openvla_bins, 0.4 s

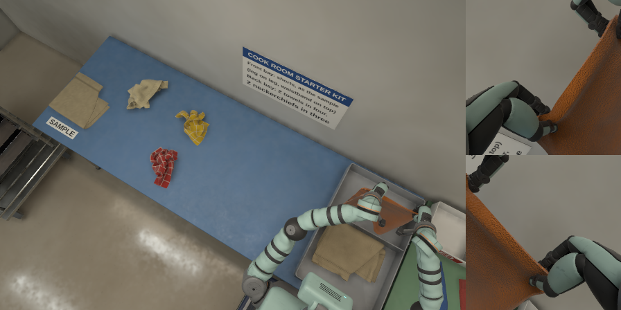R 707 220 1295, 17 9 98, 42 -91 1, 0, tips 14 26 104, 18 39 104, 4 34 103. L 568 141 1326, 17 9 98, -63 77 4, 0, tips 12 -25 104, 18 -38 104, 4 -36 104. Base. Camera 1707, -2 -34 -94

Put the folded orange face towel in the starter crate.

139 139 153 107 116 133 0 128 128 128 128 128 128 128 128 128 139 138 152 106 117 133 0 128 128 128 128 128 128 128 128 128 128 128 128
